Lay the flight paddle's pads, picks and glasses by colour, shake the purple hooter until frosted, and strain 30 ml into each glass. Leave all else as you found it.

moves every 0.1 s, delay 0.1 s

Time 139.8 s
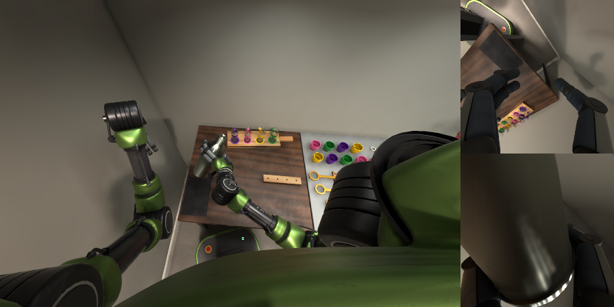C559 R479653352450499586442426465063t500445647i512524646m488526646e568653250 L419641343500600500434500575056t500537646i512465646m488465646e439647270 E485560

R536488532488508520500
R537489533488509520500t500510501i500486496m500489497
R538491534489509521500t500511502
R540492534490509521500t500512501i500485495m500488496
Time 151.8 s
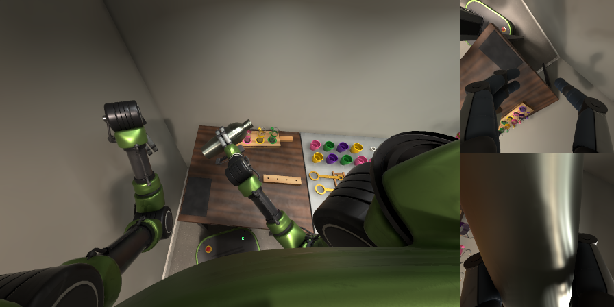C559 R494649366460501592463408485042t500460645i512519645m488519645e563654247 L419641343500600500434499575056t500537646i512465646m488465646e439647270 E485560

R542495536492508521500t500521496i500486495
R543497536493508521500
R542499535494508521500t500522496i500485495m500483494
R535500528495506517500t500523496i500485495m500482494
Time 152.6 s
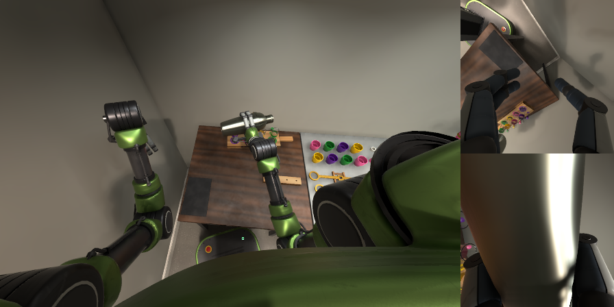C559 R516648385473500596499400499040t500461644i512518644m488519644e554655251 L419641342500600500434499575056t500537646i512465646m488465646e439647270 E485560

hold
R500499499499500500500t500527494i500481493m500479492
hold
Rt500528494i500480493m500478492
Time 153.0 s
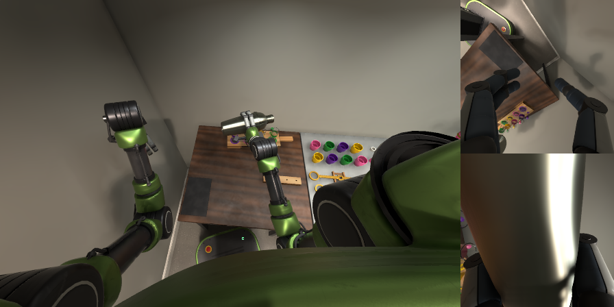C559 R516648386473500596500400500039t500462644i512517644m488519644e554655252 L419641342500600500434499575056t500537646i512465646m488465646e439647270 E485560

R472498487499493500500t500529493i500480492m500477491
R415498463500479500500
R414498462500479500500t500530492i500479492m500476491
R495498496500499500500
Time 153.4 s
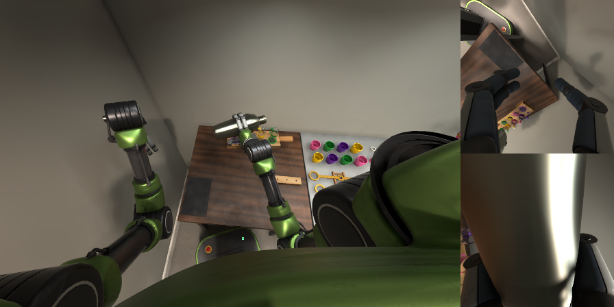C559 R502648380462500592500400500038t500462643i512517643m488518644e554655251 L419641342500600500434499575056t500537646i512465646m488465646e439647270 E485560

R595499530499522500500t500531492i500478492m500475490
R667499543499538500500
R638500528499531500500t500532491i500477491m500474489
R525499504500506500500
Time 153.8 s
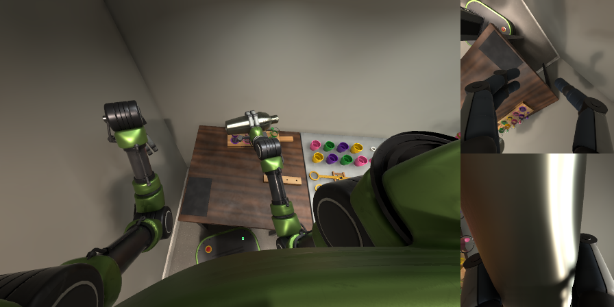C559 R529648388482500598500400500037t500463643i512517643m488518644e554655251 L419641342500600500434500575056t500537646i512465646m488465646e440647270 E485560

R407499477500480500500t500534490i500476490m500473489
R335498451500463500500
R367498453499469499500t500535489i500475489m500472488
R478498491499495499500
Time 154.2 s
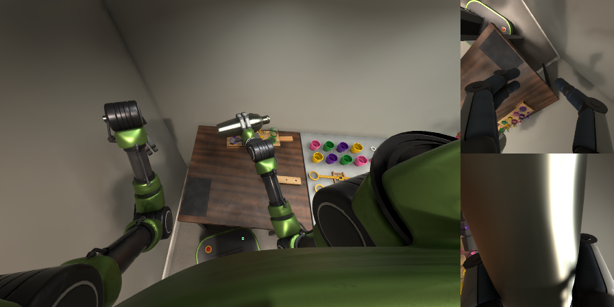C559 R504648380464500593501400500037t500463643i512517643m488518643e554655251 L419640342500600500434499575056t500537646i512465646m488465646e439647270 E485560

R592499529500521499500
R668499543500538500500t500536489i500474489m500471487
R639500528500531500500
R524499504499505500500
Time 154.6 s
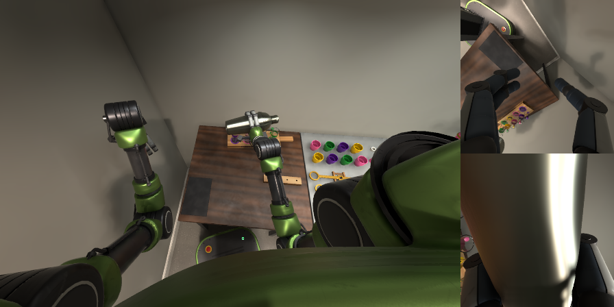C559 R529648388482500598500400500036t500464643i512517643m488518643e554655251 L419641342500600500434500575056t500537646i512465646m488465646e439647270 E485560

R407498477499479500500
R334497451499463500500
R367498454500469500500
R478499491500495500500
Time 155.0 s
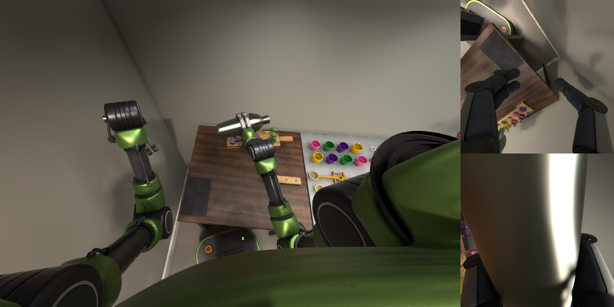C559 R504648380464500593500400500036t500464643i512517643m488518643e554655251 L419640342500600500434499575056t500537646i512465646m488465646e439647270 E485560

R593499529500521500500
R668499543499538500500
R638499528499531500500
R524499503499505500500
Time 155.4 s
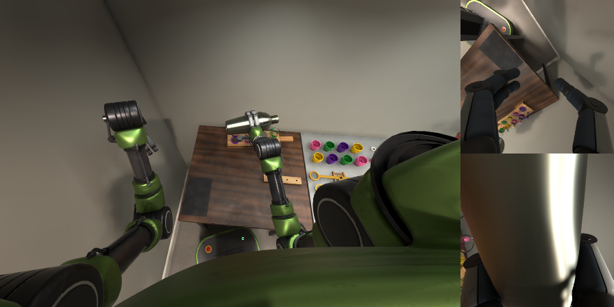C559 R529648388482500598500400500036t500464643i512517643m488518643e554655251 L419641342500600500434500575056t500537646i512465646m488465646e439647270 E485560

R406498477500479500500
R335498451500463500500
R367498454500469500500
R478499491499495499500
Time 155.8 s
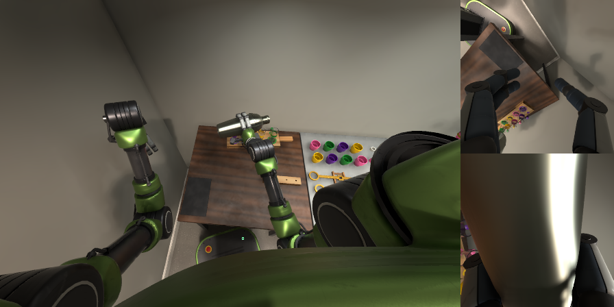C559 R504648381464500593500400500036t500464643i512517643m488518643e554655251 L419641342500600500434499575056t500537646i512465646m488465646e439647270 E485560

R592499529499521499500
R668499543499538500500
R639499528500531500500
R524499504500505500500
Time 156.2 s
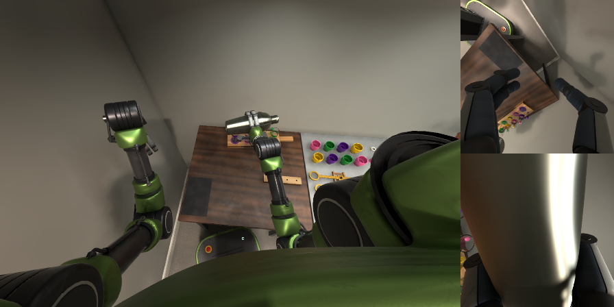C559 R529649388482500598500400500036t500464643i512517643m488518643e554655251 L419641342500600500434500575056t500537646i512465646m488465646e439647270 E485560

R406498477500479500500
R334497451500463500500
R367498453499469500500
R478498491499495500500
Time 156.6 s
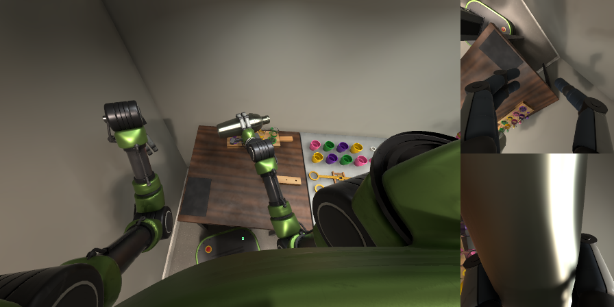C559 R504648381464500593500400500035t500464643i512516643m488517643e554655251 L419640342500600500434499575056t500537646i512465646m488465646e439647270 E485560

R593499529499521500500
R668499543500538500500
R639499528500531500500
R524499504500505500500
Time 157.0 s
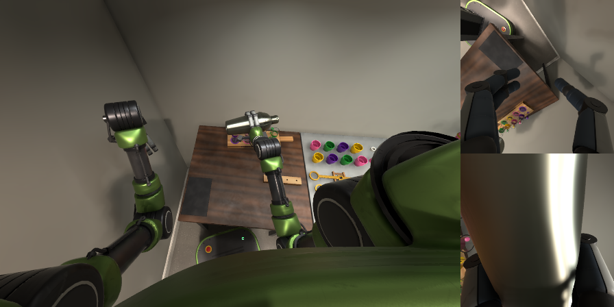C559 R529648388482500598500400500035t500464643i512516643m488517643e554655251 L419641342500600500434500575056t500537646i512465646m488465646e439647270 E485560

R407498477499479500500
R334498451499463500500
R367498454500469500500
R477498491500495500500
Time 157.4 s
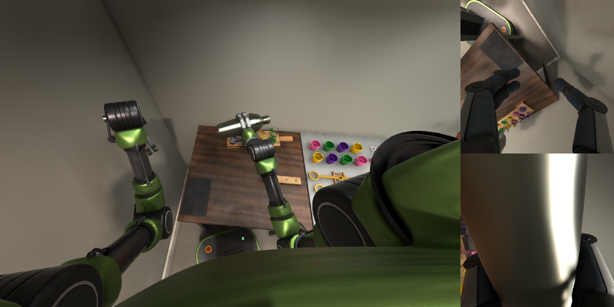C559 R504648380464500593500400500035t500464643i512516643m488517643e554655251 L419641342500600500434499575056t500537646i512465646m488465646e439647270 E485560

R593499529500521500500
R668499543499538500500
R639499528499531500500
R523499503499505500500
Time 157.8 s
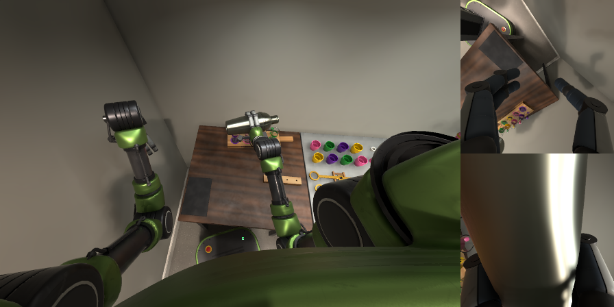C559 R529648388483500598500400500035t500464643i512516643m488517643e554655251 L419641342500600500434500575056t500537646i512465646m488465646e439647270 E485560

R406498477500479500500
R334498451500462500500
R367498454500469499500
R478498491499495499500
